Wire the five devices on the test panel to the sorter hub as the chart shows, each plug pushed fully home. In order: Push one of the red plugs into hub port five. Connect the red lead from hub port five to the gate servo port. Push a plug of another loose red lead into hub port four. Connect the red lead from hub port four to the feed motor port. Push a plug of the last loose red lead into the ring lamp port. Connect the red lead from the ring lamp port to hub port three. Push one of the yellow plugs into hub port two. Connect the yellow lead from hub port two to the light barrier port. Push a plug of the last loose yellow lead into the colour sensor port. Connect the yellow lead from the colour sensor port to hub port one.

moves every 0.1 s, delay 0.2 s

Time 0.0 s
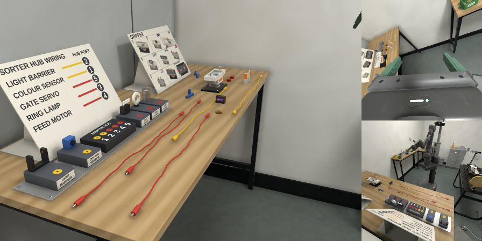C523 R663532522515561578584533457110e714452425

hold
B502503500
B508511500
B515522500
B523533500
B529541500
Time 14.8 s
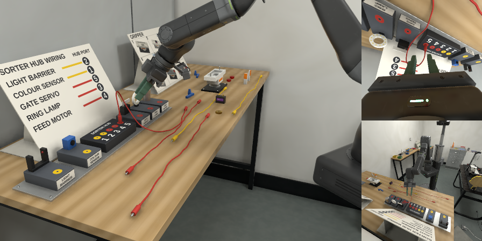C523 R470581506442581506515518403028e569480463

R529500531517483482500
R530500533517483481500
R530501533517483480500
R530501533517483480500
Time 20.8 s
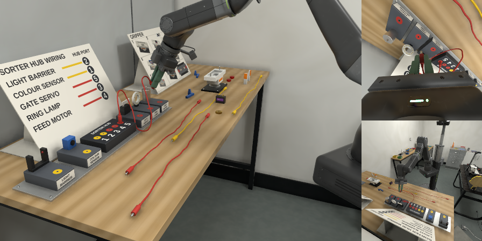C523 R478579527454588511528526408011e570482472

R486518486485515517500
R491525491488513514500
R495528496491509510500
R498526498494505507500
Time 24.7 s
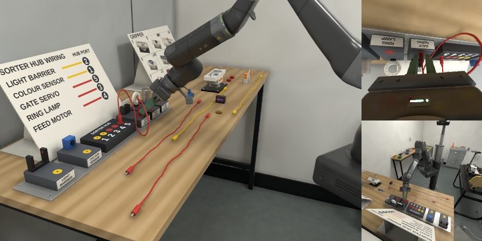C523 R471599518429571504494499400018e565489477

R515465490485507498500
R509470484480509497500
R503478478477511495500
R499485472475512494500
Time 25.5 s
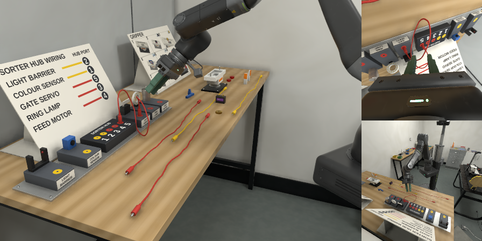C523 R478578505435574485468455416028e576476470

R497499461477513488500
R497499461477514487500
R497500461478514486500
R497500462479514485500
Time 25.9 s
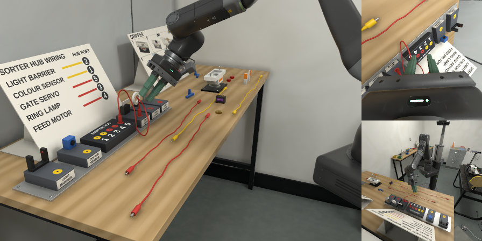C523 R476578488442576471446437445028e574476466

R497502463480513484500
R498506464480513483500
R498512466481514482500
R499516468483514481500
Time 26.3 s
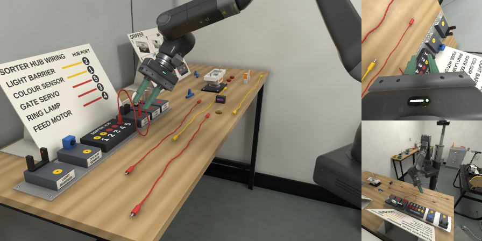C523 R474579472451576458424439478028e570478462

R499520470484514480500
R499522471484513480500
R499525472486513480500
R500526475488512481500
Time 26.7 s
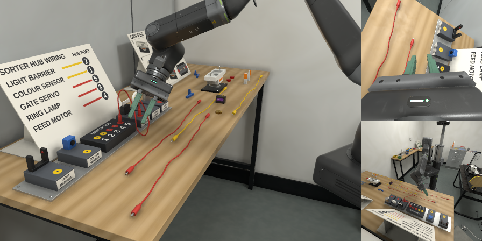C523 R473586458463576447408461509028e563484459

R500525479490509484500
R500523485493507487500
R501519490496504492500
R501513495498502497500
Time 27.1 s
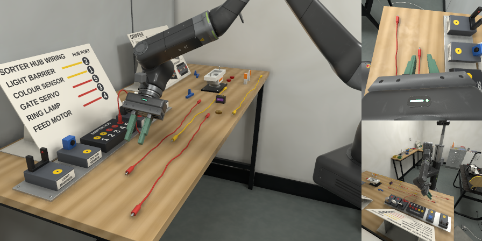C523 R472597447474574438405491530028e555493458

R501506499
R501502500
R502500500500500500500
hold
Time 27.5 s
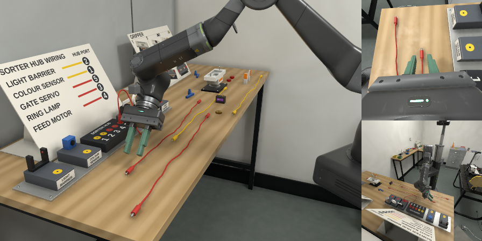C523 R472603445477573436406500534028e552497458

R501499499
R499504494500501500500
R497509488500502500500
R497515485500502500500
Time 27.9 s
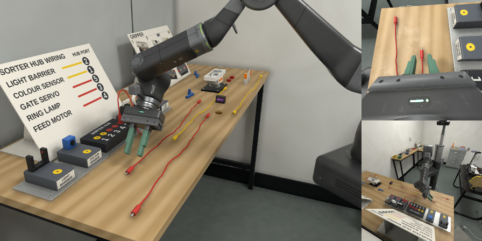C523 R472604444477573436406500534028e551497458

R497516487500502501500
R499514492
R501509497
R501503500
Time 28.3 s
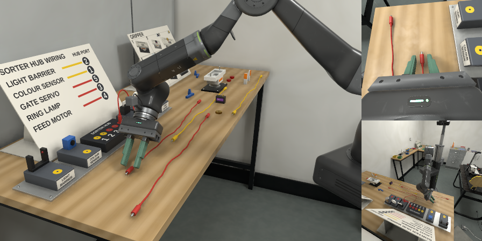C523 R470610439475573437407500537028e549500455

R501500500500500500500
R501499500500500500472
hold
hold
hold
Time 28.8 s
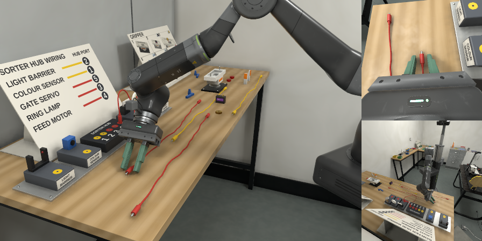C523 R470612439475573437407500537028e548502455

hold
hold
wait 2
R501492500
R501484501501500501500
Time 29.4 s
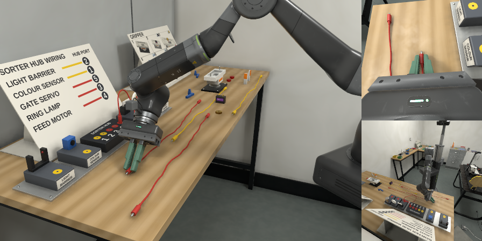C523 R470612439475573437407500537011e548502455

R500474503503498504500
R499469506505495507500
R497466511509492511500
R496466515512490515500
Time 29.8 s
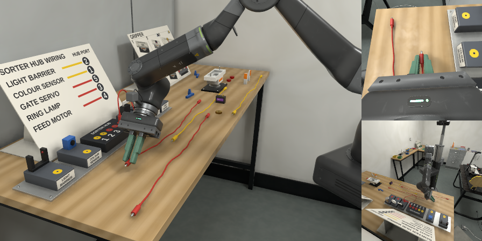C523 R469604440473574438407495535011e550498454

R495468518515487518500
R494471520518485519500
R493473520519485519500
R493473520519485518500
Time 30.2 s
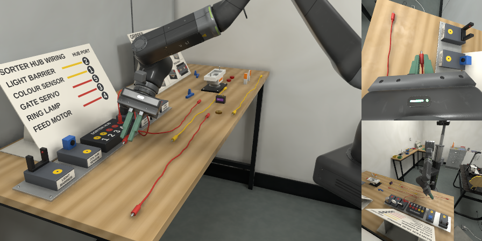C523 R467591447465578448406469516011e558489453

R493477523520484517500
R492482526521484517500
R491488529521484516500
R490492531521484515500
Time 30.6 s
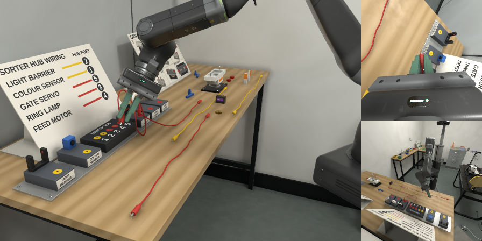C523 R464581456455581462418446482011e564482452

R489496533522484514500
R490498534523484514500
R490499534523484513500
R490498533524484512500
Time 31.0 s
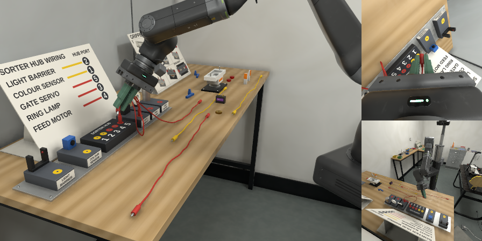C523 R459578470446580475439442446011e565481454

R490499533524485511500
R490500533524485510500
R491505529525485509500
R493510524525485508500
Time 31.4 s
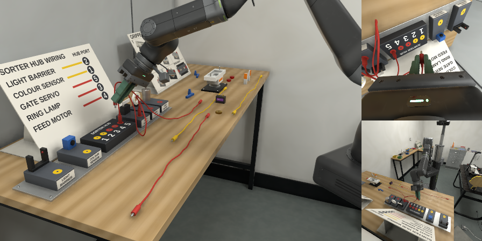C523 R454578484437577489464458416011e564483458

R496519517523487507500
R498525512520489506500
R499528507515492505500
R500526503510495503500
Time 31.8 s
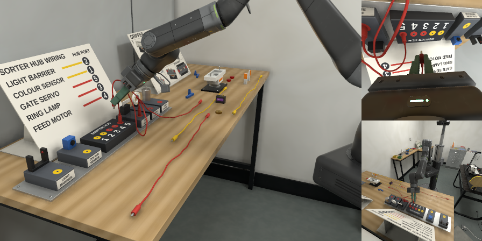C523 R451585494430571501487488402011e561486460

R501520501
R501512500501499500500
R502505500
hold
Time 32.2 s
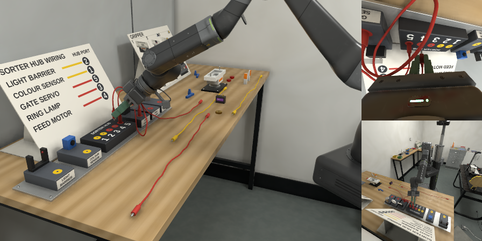C523 R450595495427568505493500400011e557492461

hold
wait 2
R501502500
R502506500
R502507500
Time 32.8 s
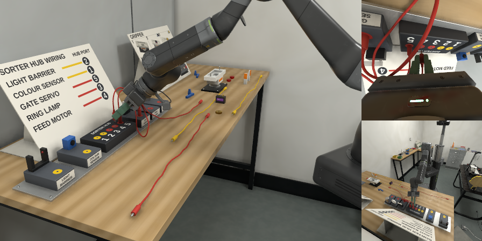C523 R451596495427569504494500400011e556493462

R502505500
R501505500
R501506500
R501507500
